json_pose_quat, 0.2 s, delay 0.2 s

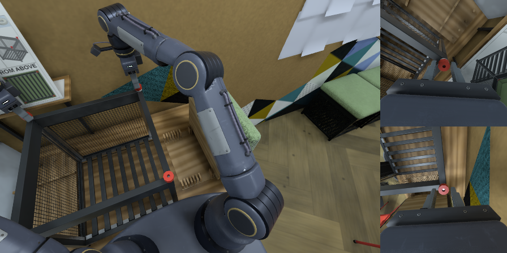R 614 -33 429, 0 0 -100, 100 -3 0, 36. L 613 359 409, 5 0 -100, 85 53 5, 36. Base. Camera 41 -26 882, 53 -22 -82, -38 -92 0
{"right": {"position": [0.614, -0.033, 0.429], "rotation": [0.000, 0.718, 0.696, -0.003], "gripper": 0.036}, "left": {"position": [0.613, 0.359, 0.409], "rotation": [0.024, 0.487, 0.873, 0.012], "gripper": 0.036}, "base": [0.000, 0.000, 0.000]}

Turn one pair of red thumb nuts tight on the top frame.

{"right": {"position": [0.614, -0.034, 0.429], "rotation": [0.000, 0.476, 0.879, 0.001]}, "left": {"position": [0.614, 0.360, 0.409]}}
